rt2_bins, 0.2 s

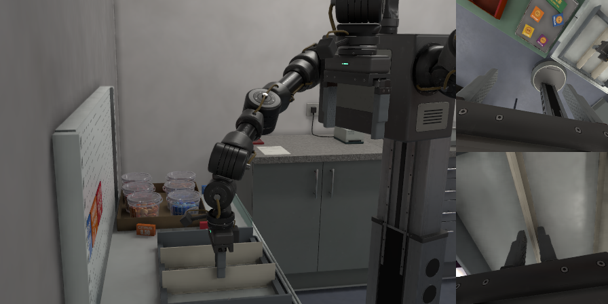R 575 22 52, 0 -1 -100, -32 -95 1, 20. L 504 383 471, 0 0 -100, 0 -100 0, 110. Base. Camera 1077 1001 610, -46 -86 -22, -88 47 1

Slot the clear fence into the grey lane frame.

0 128 127 152 128 128 126 209 128 128 128 128 128 128 0 128 128 128
